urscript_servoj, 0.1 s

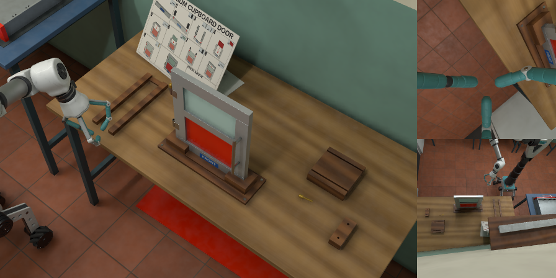R joints 38 104 -69 128 56 -59 109, 369 -589 204, 19 -28 -94, 35 -88 33, 27, tips 0 -20 168, 17 10 168, -17 10 167. Torso joints 420. Base. Camera -253 -1509 1569, 48 38 -79, 62 -78 0
servoj([0.6549, 1.8129, -1.2036, 2.2351, 0.9769, -1.0328, 1.9049])
rq_move(216)
set_thumb([0.000, -0.020, 0.168])
set_index([0.017, 0.010, 0.168])
set_middle([-0.017, 0.010, 0.167])
set_torso([0.420])
set_base([0.000, 0.000, 0.0000])

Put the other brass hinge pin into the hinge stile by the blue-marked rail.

servoj([0.6552, 1.8102, -1.1998, 2.2336, 0.9832, -1.0387, 1.9001])
set_middle([-0.017, 0.010, 0.168])
set_base([0.008, -0.035, 0.0000])
